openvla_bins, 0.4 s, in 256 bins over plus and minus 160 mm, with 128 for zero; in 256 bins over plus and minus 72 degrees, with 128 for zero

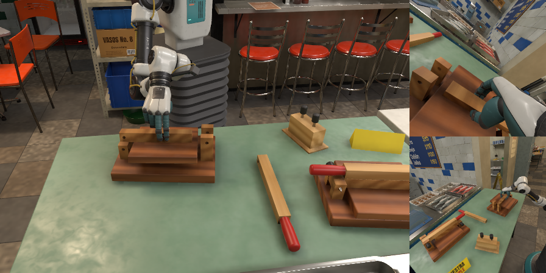R -119 -8 969, -1 90 43, -3 43 -90, 24, tips 14 28 124, 24 67 125, 6 67 125, -11 43 56, -22 42 51. Base. Camera 1479, 0 -82 -57

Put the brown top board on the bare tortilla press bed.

128 138 131 139 128 128 25 128 128 128 128 128 128 128 128 128 128 128 128 128 128 128 128 128 128
